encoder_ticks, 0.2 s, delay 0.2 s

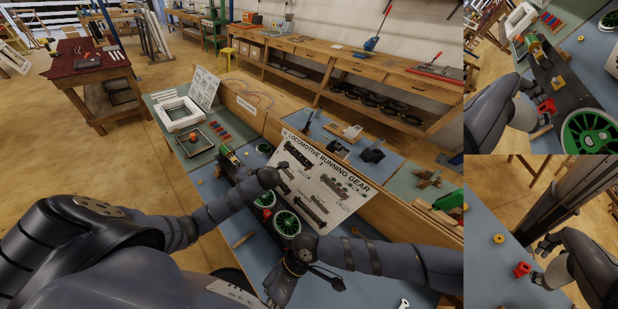R joints 67 29 -123 115 91 -54 -89, 195 -97 88, 1 0 -100, -98 21 -1, 31, tips 15 24 124, 24 69 125, 6 70 125, -10 40 66, -21 39 59. L joints 17 3 -35 104 -27 -115 81, 478 136 173, 0 0 -100, -50 -86 0, 19, tips 16 -32 124, 24 -68 126, 6 -65 125, -10 -43 56, -22 -42 51. Torso joints 901. Base. Camera 121 35 771, 60 30 -74, 45 -89 0
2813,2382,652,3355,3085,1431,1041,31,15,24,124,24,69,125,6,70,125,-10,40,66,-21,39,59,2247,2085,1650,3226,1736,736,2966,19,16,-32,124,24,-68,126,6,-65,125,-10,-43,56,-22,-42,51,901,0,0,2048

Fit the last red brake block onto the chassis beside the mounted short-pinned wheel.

2813,2383,652,3355,3085,1431,1040,31,15,24,124,24,70,125,6,70,125,-10,40,66,-21,39,59,2238,2086,1646,3215,1736,757,2972,5,17,-51,117,22,-54,123,6,-55,121,-11,-42,56,-22,-42,51,901,0,0,2048
